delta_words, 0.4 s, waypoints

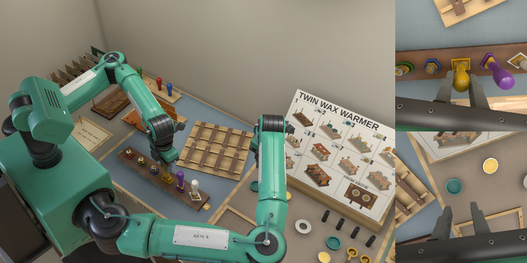R 216 1021 780, 0 100 0, 71 0 -71, 32. L -127 1070 825, 1 100 0, 63 -1 -78, 25. Base. Camera 1166, -1 73 68, 100 1 0

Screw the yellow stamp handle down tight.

R right 0 tipaway 0 L right 1 down 1 away 1 cw 14 close 10 B500500500
